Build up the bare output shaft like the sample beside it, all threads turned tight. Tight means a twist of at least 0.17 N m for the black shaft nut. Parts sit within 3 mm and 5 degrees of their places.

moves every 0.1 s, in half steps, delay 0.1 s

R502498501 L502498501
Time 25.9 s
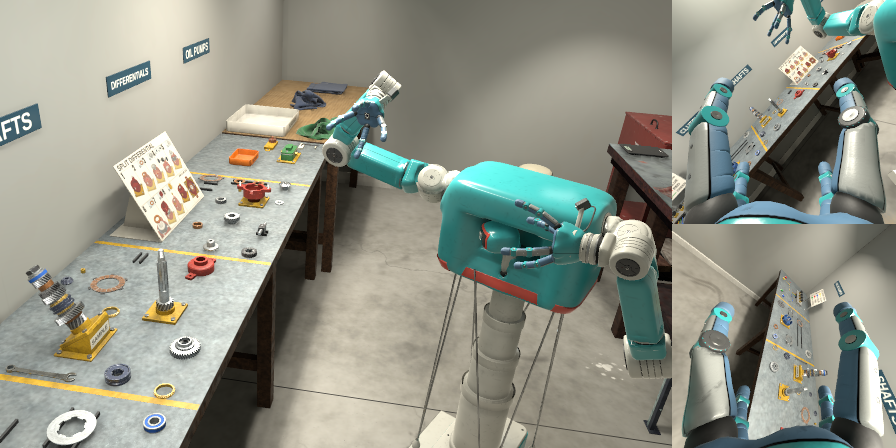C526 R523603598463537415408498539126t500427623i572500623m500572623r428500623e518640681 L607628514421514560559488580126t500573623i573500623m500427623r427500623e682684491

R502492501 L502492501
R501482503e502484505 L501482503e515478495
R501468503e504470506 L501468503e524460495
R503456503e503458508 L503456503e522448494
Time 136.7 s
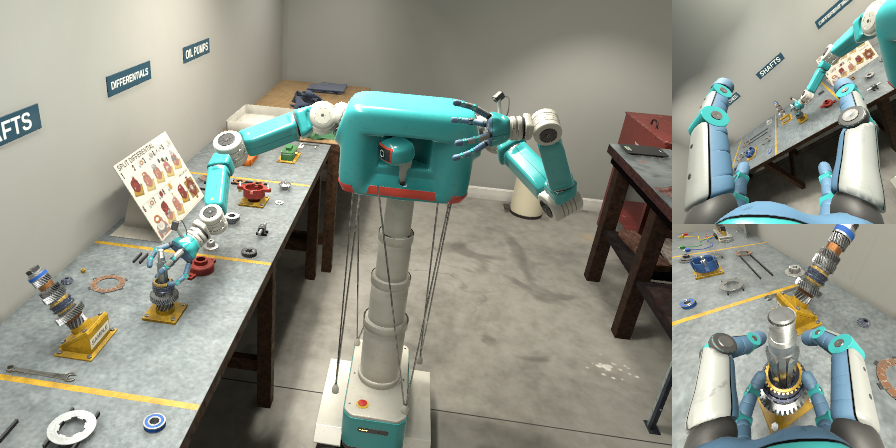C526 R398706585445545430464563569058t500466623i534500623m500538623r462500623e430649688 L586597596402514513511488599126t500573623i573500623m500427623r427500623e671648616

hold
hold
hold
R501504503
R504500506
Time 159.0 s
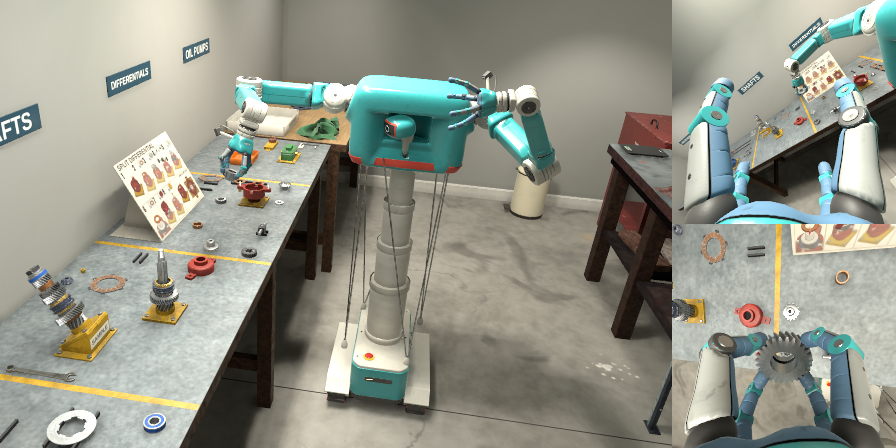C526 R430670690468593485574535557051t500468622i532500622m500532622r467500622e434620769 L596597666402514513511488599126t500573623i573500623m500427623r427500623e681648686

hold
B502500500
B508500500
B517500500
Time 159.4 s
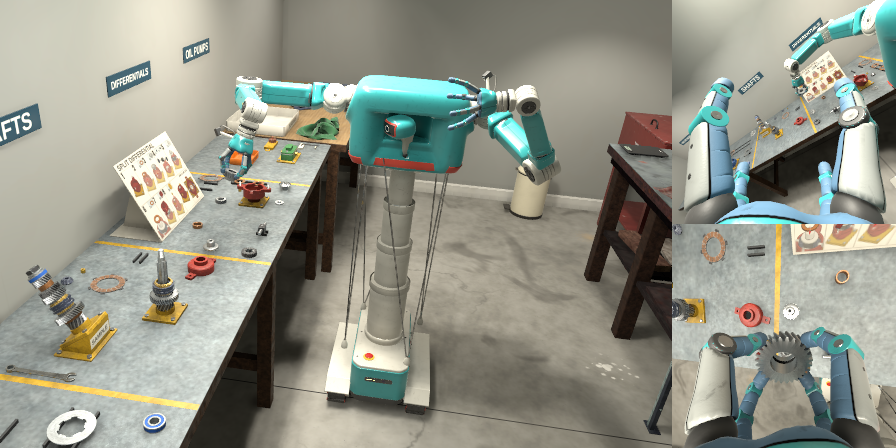C526 R430670690468594485574535557051t500468622i532500622m500532622r467500622e434620769 L596597666402514513511488599126t500573623i573500623m500427623r427500623e681648686

B527500500
B536500500
B543500500
B550500500
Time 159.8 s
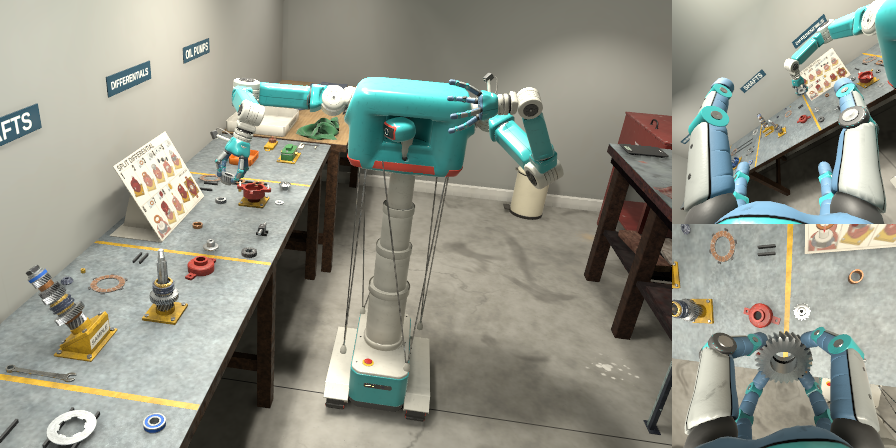C526 R429670681468593485574535557051t500468622i532500622m500532622r467500622e432620758 L594597657402514513511488599126t500573623i573500623m500427623r427500623e680648674

B557500500
B562500500
B565500499
B567500499
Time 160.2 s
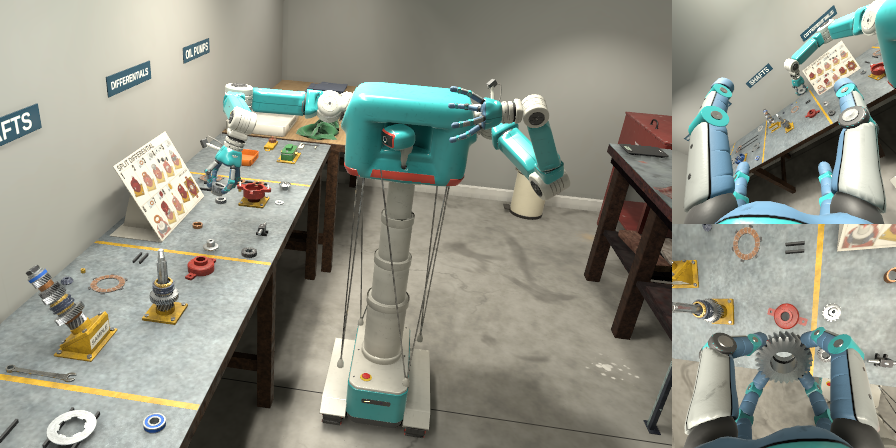C526 R425670654468594485574535557051t500468622i532500622m500532622r467500622e429620734 L590597631402514513511488599126t500573623i573500623m500427623r427500623e676648650

B568500499
B567500500
B565500500
B562500500
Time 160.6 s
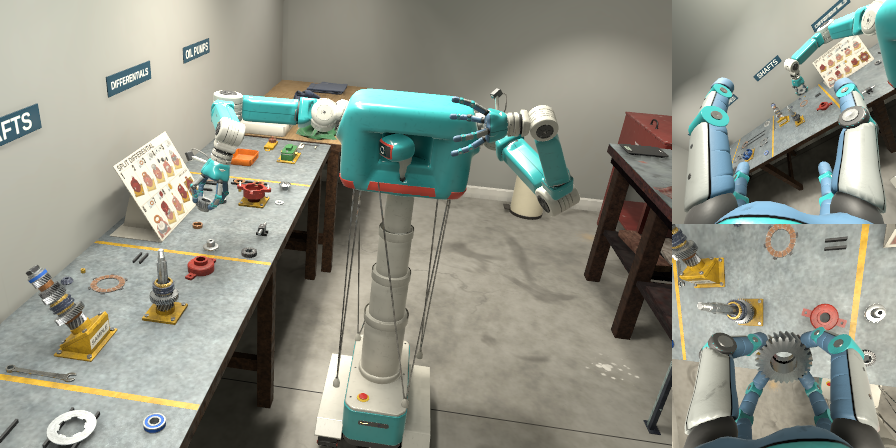C526 R420670625468594485574535557051t500468622i532500622m500532622r467500622e424620705 L586597601402514513511488599126t500573623i573500623m500427623r427500623e672648621

B558500499
B552500499
B544500500
B536500500
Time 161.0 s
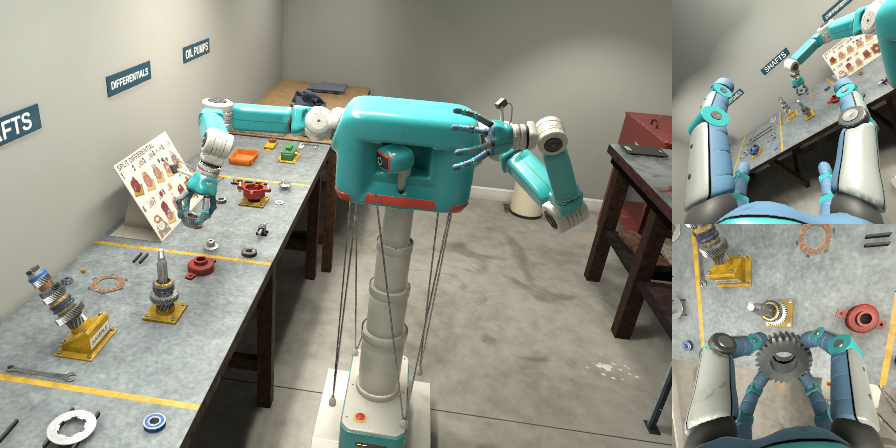C526 R417671602468594485575535557051t500468622i532500622m500532622r467500622e421620680 L582597578402514513512488599126t500573623i573500623m500427623r427500623e668648595

B528500501
B519500501
B509500501
hold
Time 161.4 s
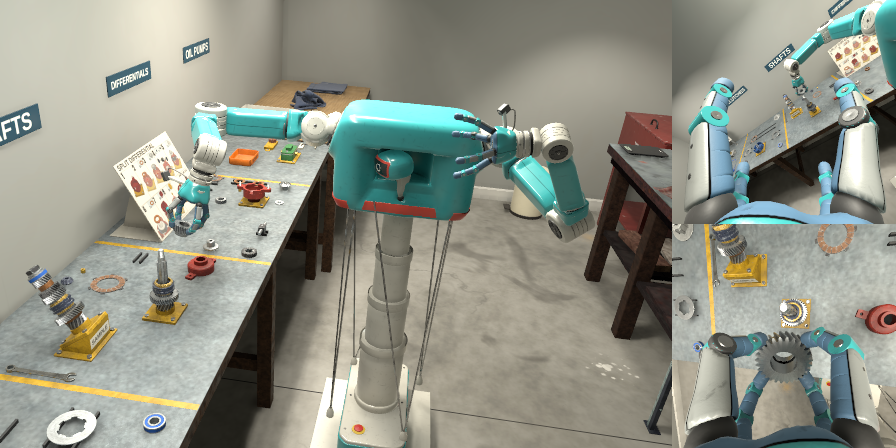C526 R415671587468594485575534557051t500468622i532500622m500532622r467500622e419620667 L580597563402514513512488599126t500573623i573500623m500427623r427500623e666648583

hold
hold
hold
hold
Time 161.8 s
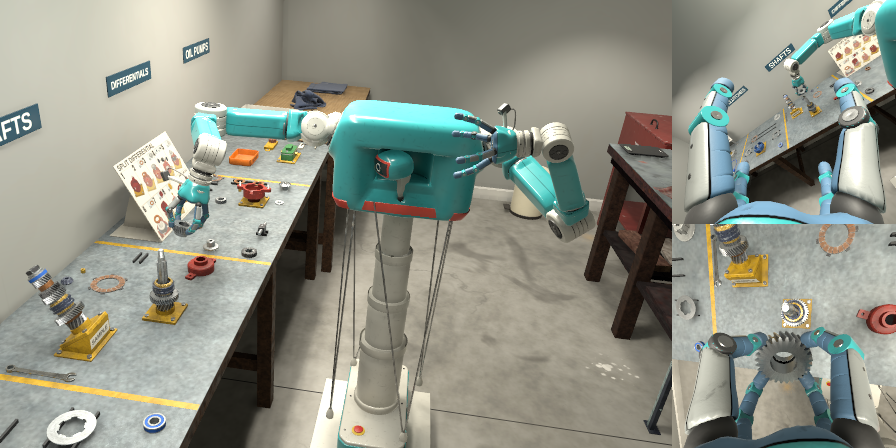C526 R415670587468594485575535557051t500468622i532500622m500532622r467500622e419620666 L580597563402514513512488599126t500573623i573500623m500427623r427500623e666648582

hold
hold
hold
hold
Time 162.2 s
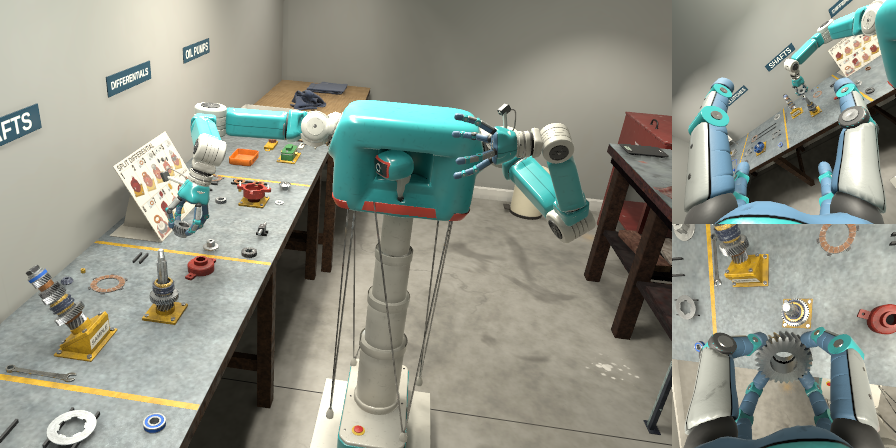C526 R415670587468594485574535557051t500468622i532500622m500532622r467500622e419620666 L580597563402514513512488599126t500573623i573500623m500427623r427500623e666648582

R496500498503500493500
R492504499506500485500
R488508497509498478500
R486510497512498475500
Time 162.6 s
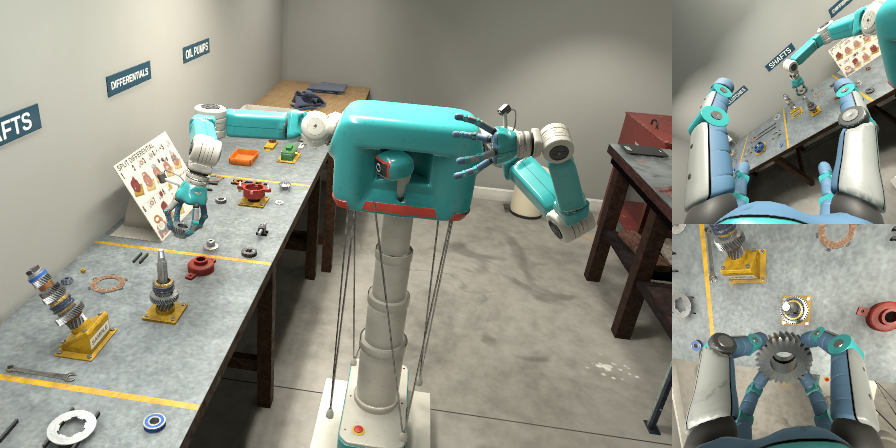C526 R414671587473595487576529558051t500468622i532500622m500532622r467500622e419621665 L580597563402514513512488599126t500573623i573500623m500427623r427500623e666648583

R484510496512500475500
R487510495512500475500
R489508495509498478500
R493504497506498485500
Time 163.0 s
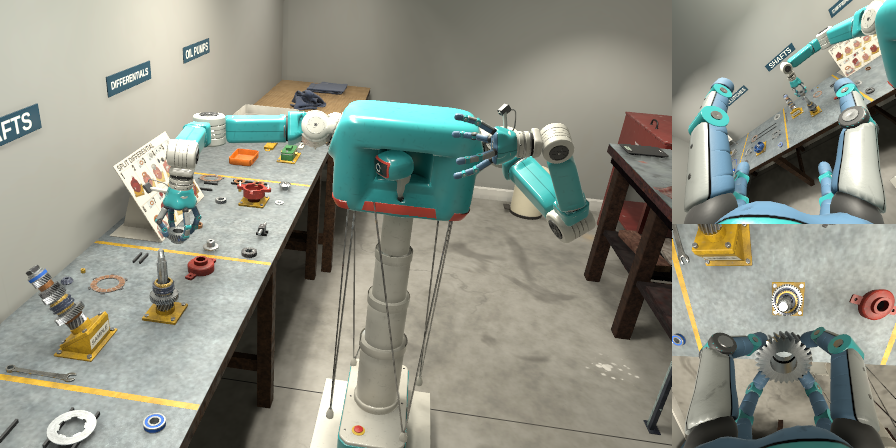C526 R411674586490599495579511560051t500468622i532500622m500532622r467500622e419626660 L580597563402514513512488599126t500573623i573500623m500427623r427500623e666648583

R496500500503500493500
hold
R501494503500500500500
hold
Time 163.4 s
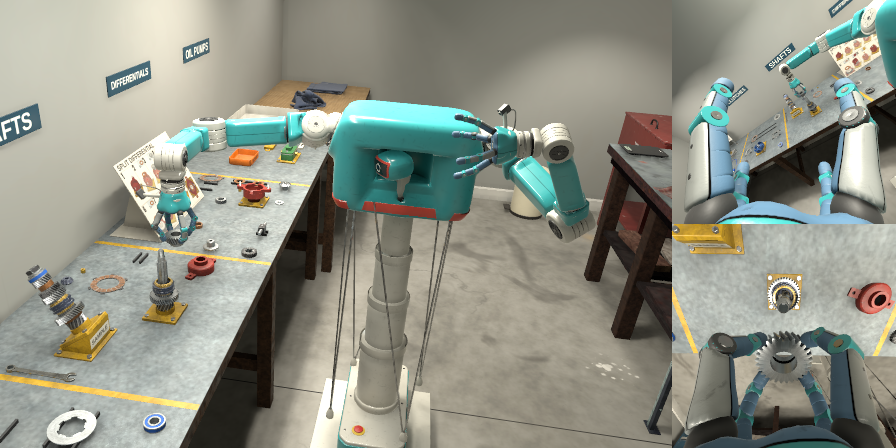C526 R410676585500600500580500561051t500468622i532500622m500532622r467500622e420628657 L580597563402514513512488599126t500573623i573500623m500427623r427500623e666648583

R497496503
R476502505
R455508510
R451514510
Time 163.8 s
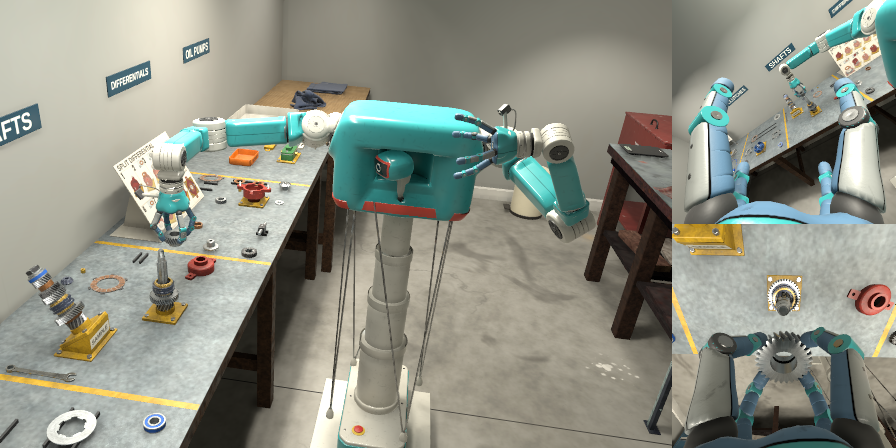C526 R408676585500600500580500561051t500468622i532500622m500532622r467500622e420628657 L580597563402514513512488599126t500573623i573500623m500427623r427500623e666648583

R458518509
R476520505
R493524501
R499530502
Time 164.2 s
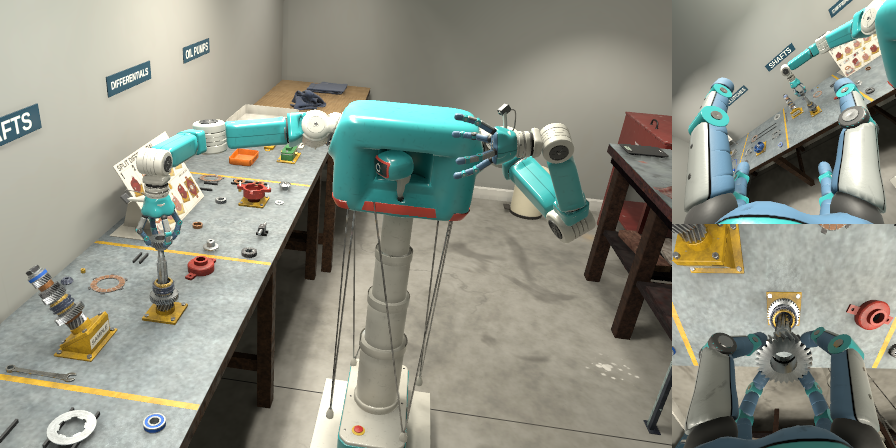C526 R399681586500600500580500561051t500468622i532500622m500532622r467500622e420630656 L580597563402514513512488599126t500573623i573500623m500427623r427500623e666648583

R501536503
R501544503
R502550501
R501552503
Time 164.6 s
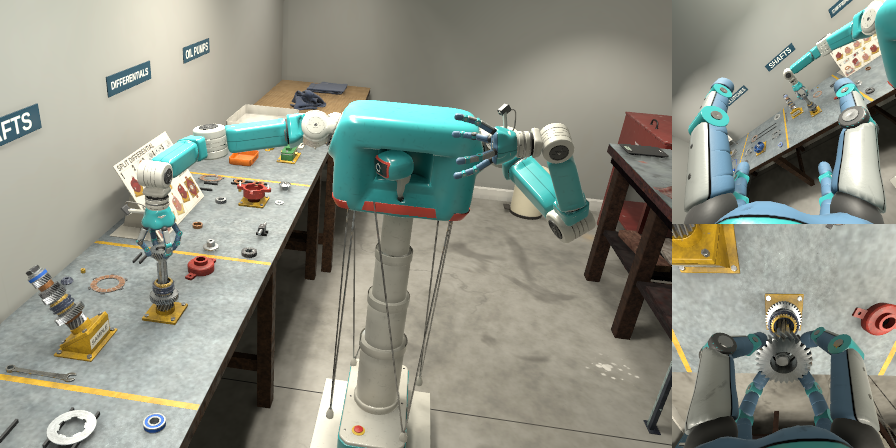C526 R399690586500600500579500561051t500468622i532500622m500532622r467500622e421634656 L580597563402514513512488599126t500573623i573500623m500427623r427500623e666648583

R501554503
R501548503
R501542503
R501530503
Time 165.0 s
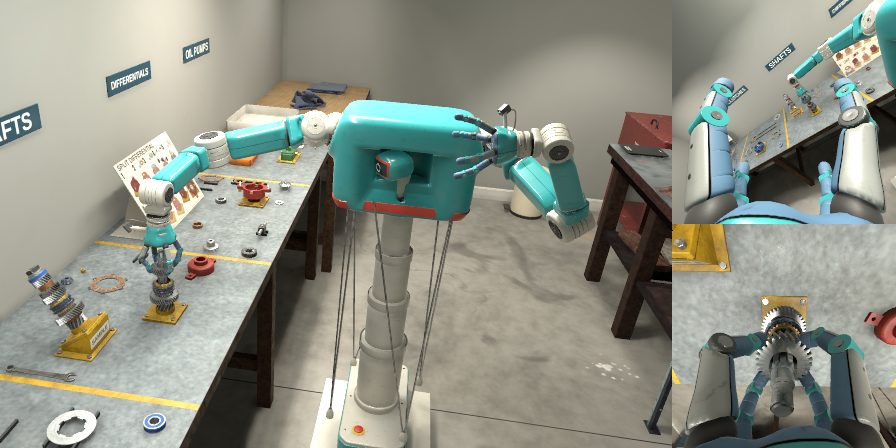C526 R399703586500600500579500561051t500468622i532500622m500532622r467500622e422640655 L580597563402514513512488599126t500573623i573500623m500427623r427500623e666648583

R501520503
R501508503
hold
hold
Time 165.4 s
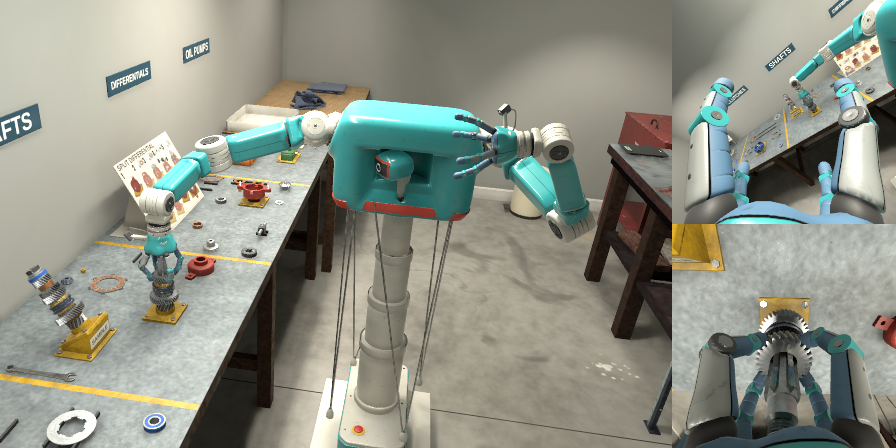C526 R399708586500600500579500561051t500468622i532500622m500532622r467500622e423642654 L580597563402514513512488599126t500573623i573500623m500427623r427500623e666648583

R499496502
hold
hold
hold
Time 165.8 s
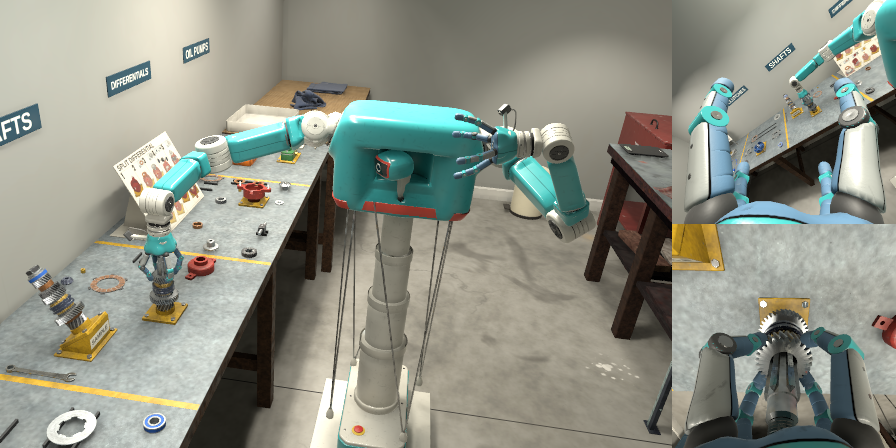C526 R399707586500600500579500561051t500468622i532500622m500532622r467500622e423642654 L580597563402514513512488599126t500573623i573500623m500427623r427500623e666648583

R499496502
hold
hold
hold
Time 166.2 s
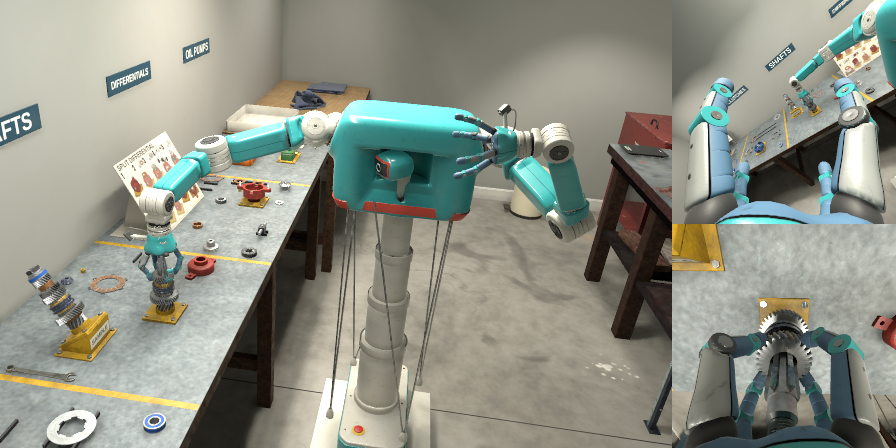C526 R399707586500600500579500561051t500468622i532500622m500532622r467500622e423642654 L580597563402514513512488599126t500573623i573500623m500427623r427500623e666648583

Rt500532483i457499472m500457473r543499473
R501500503t500517494i476499490m500476491r524499491
R501502503t500499500i500500501m500500501r500500501
Rt500498500i501500500m500501500r499500500
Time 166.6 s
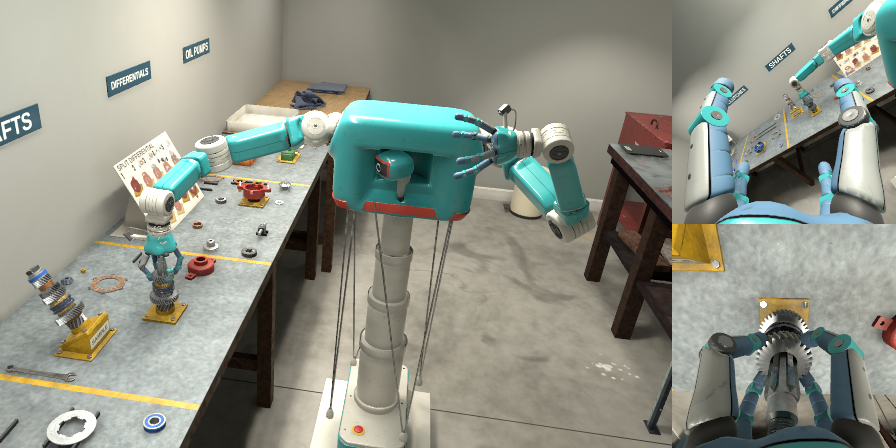C526 R399708586499600500579501561052t500467622i532500622m500533622r467500622e423642654 L580597563402514513512488599126t500573623i573500623m500427623r427500623e666648583

Rt500497500i502500500m500502500r498500500
Rt500497499i503500499m500503499r497500499
R501502503t500493500i508500500m500508500r493500500
Rt500494501i508500500r493500500
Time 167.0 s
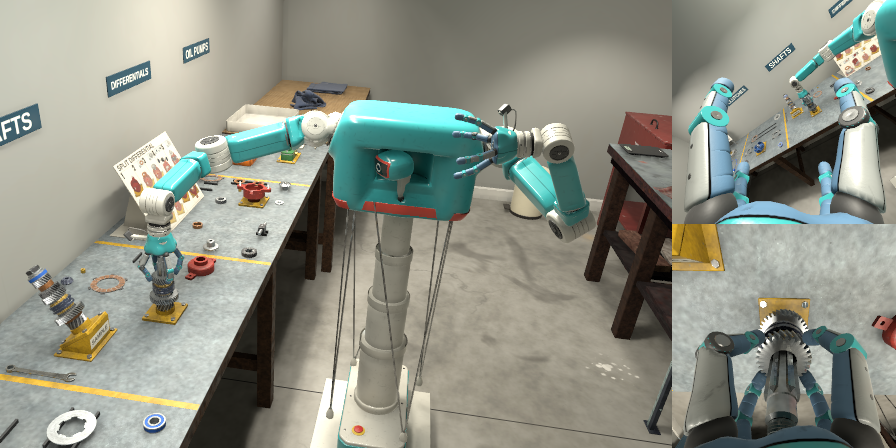C526 R399708586500600500579500561058t500464622i535500623m500535623r464500623e423642654 L580597563402514513512488599126t500573623i573500623m500427623r427500623e666648583

hold
Rt500498501r497500501
hold
Rt500499500
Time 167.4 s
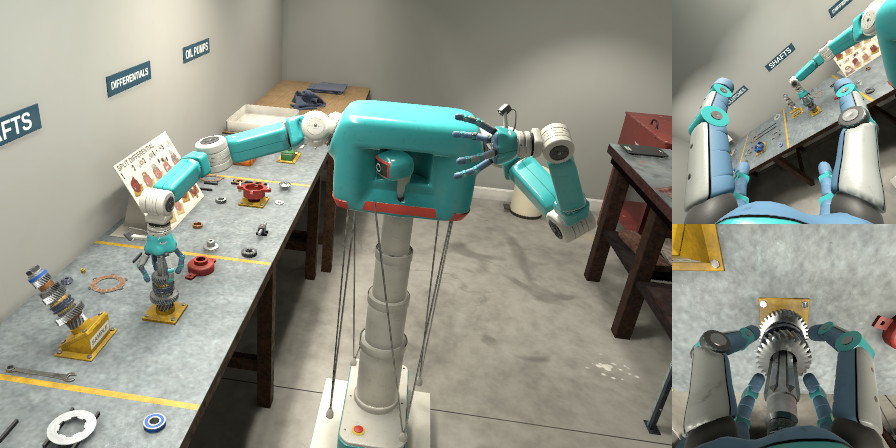C526 R399708586500600500579500561071t500458623i543500623m500542623r458500623e423642654 L580597563402514513512488599126t500573623i573500623m500427623r427500623e666648583

R501500503
Ri500500501
R501498503
hold
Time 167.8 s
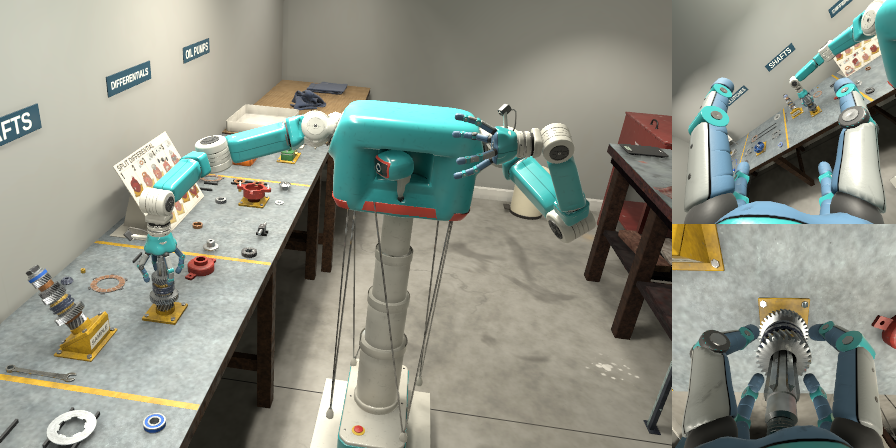C526 R399707586500600500579500561072t500457623i543500623m500543623r457500623e423642654 L580597563402514513512488599126t500573623i573500623m500427623r427500623e666648583

hold
R499494502t500501501i499500500m500499501r501500500
R499470502t500504500i494500499m500495500r506500499
R500440500500500500500t500515497i479500495m500479496r521500495
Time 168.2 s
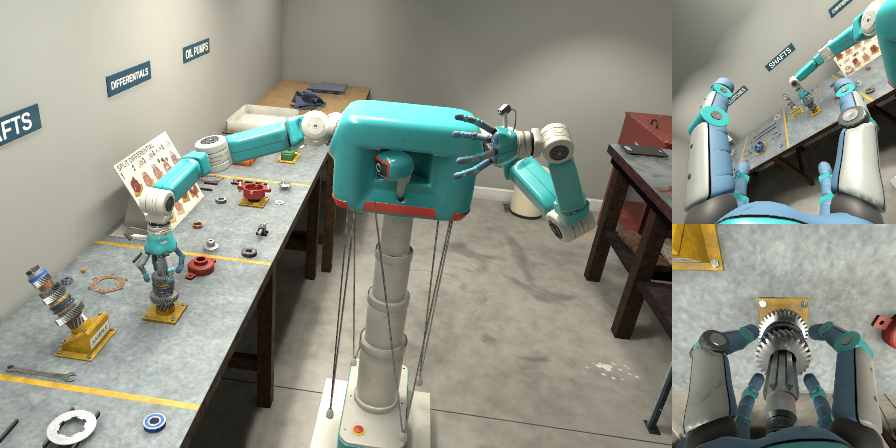C526 R399707587500600500579500561072t500457623i543500623m500543623r457500623e423642654 L580597563402514513512488599126t500573623i573500623m500427623r427500623e666648583

R502416501t500505499i493500499m500493499r507500499
R504406502t500499501i503500501m500502501r498500501
R510408502499500502500t500494502r491500502
R525420502498498506500t500496501i507500501m500507501
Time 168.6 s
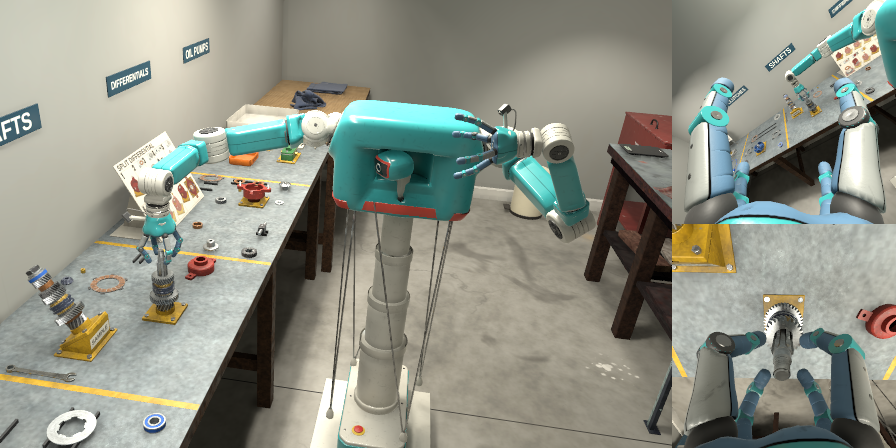C526 R399694587500600500579500561052t500466622i531500621m500531621r469500621e421635656 L580597563402514513512488599126t500573623i573500623m500427623r427500623e666648583

R555456503492496514500
R582494506489494521500
R594518508488492523500
R595528506488492523500
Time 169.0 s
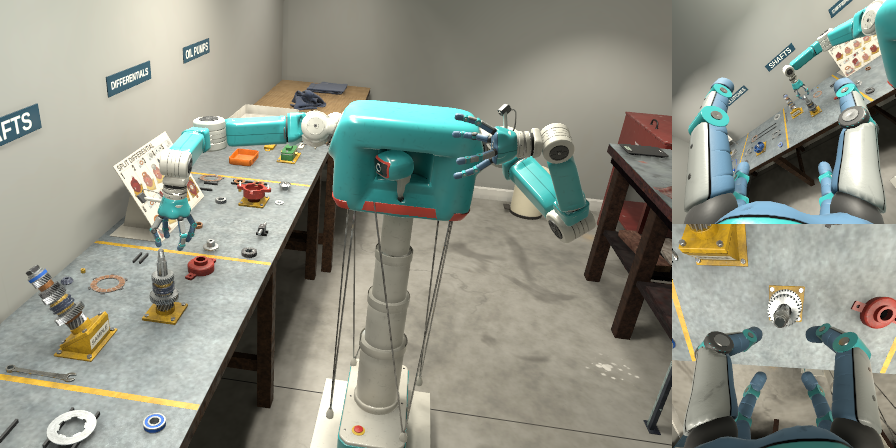C526 R407681587492600496578509562065t500461623i540500623m500539623r461500623e419628662 L580597563402514513512488599126t500573623i573500623m500427623r427500623e666648583

R591540505491492516500
R585550504494492510500
R578556504497492507500
R574556504497492507500
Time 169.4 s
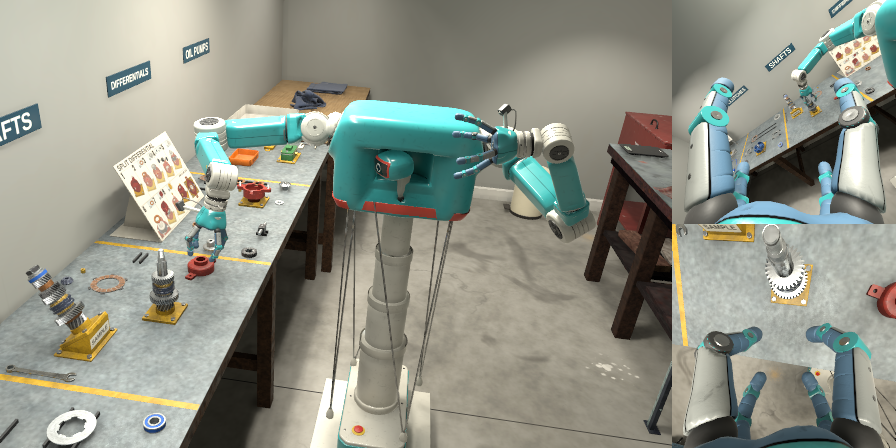C526 R430690588477596487571526566066t500460623i540500623m500539623r461500623e419632664 L580597563402514513512488599126t500573623i573500623m500427623r427500623e666648583

R563548504497494507500
R549536503498496506500
R527518502
R508504501500498500500
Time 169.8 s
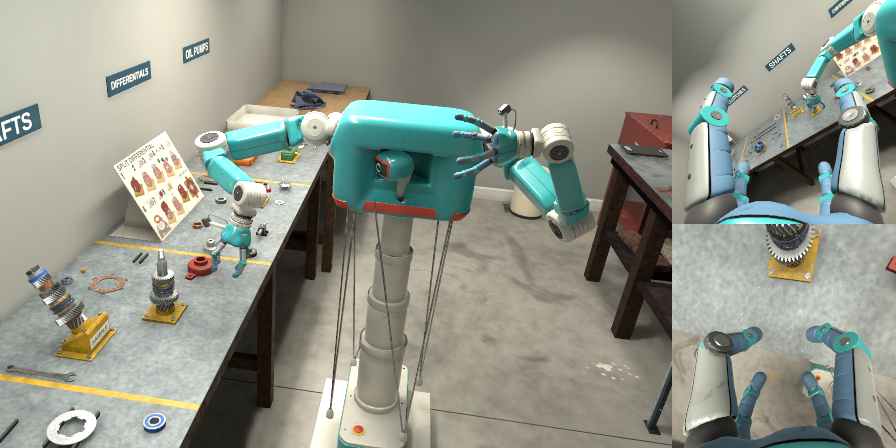C526 R443701589473595484566531569066t500460623i540500623m500539623r461500623e422642660 L580597563402514513512488599126t500573623i573500623m500427623r427500623e666648583

hold
hold
hold
B494500500
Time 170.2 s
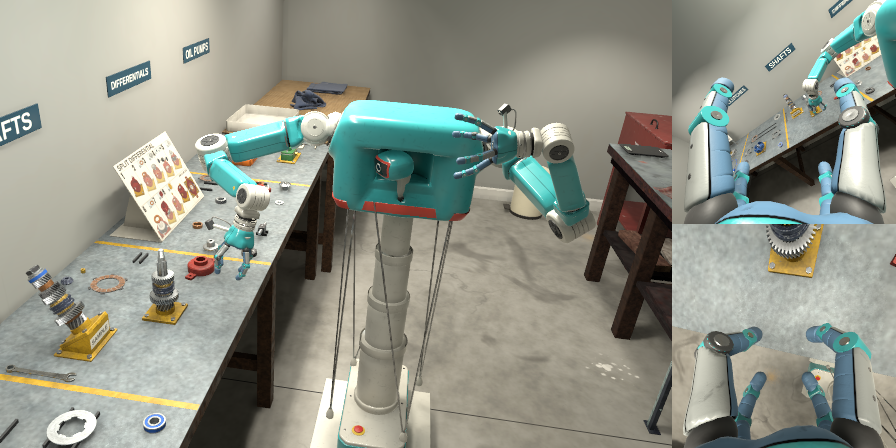C526 R444702588473595484565531569066t500460623i540500623m500539623r461500623e422643659 L580597563402514513512488599126t500573623i573500623m500427623r427500623e666648583

B484500500
B474500500
B465500500
B456500500
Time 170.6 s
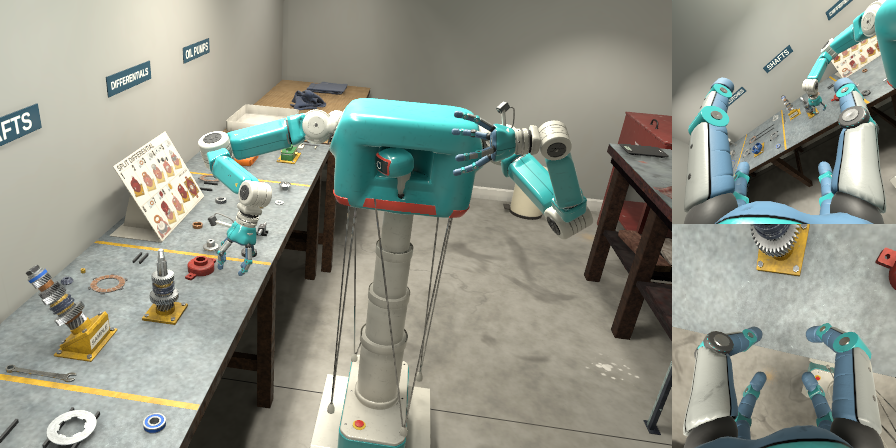C526 R446702597473595484565531569066t500460623i540500623m500539623r461500623e423643666 L581597571402514513512488599126t500573623i573500623m500427623r427500623e667648589

B448500500
B441500500
B437500500
B435500500
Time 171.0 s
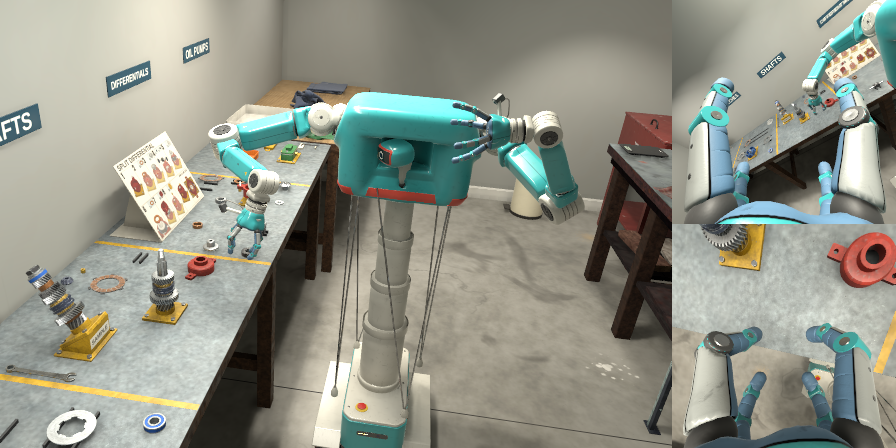C526 R449702621473595484565531569066t500460623i540500623m500539623r461500623e426643688 L585597595402514513512488599126t500573623i573500623m500427623r427500623e670648611

B434500500
B436500500
B439500500
B445500500
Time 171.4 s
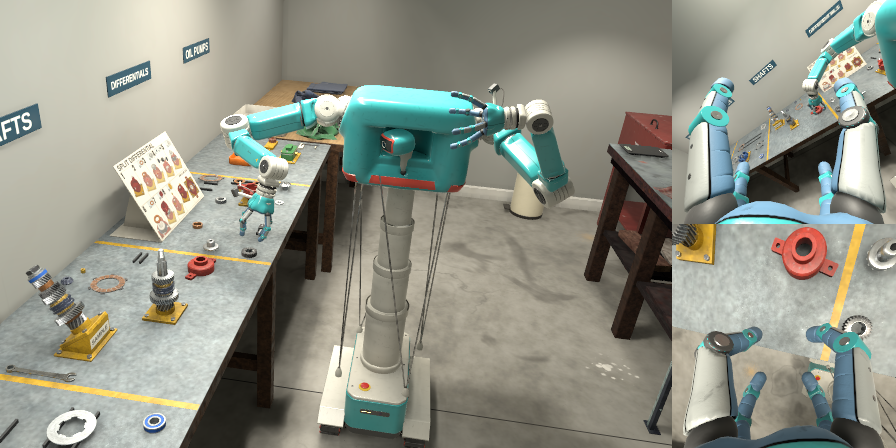C526 R453702649473595484565531569066t500460623i540500623m500539623r461500623e430643716 L589597623402514513512488599126t500573623i573500623m500427623r427500623e674648639

B452500500
B460500500
B470500500
B480500500
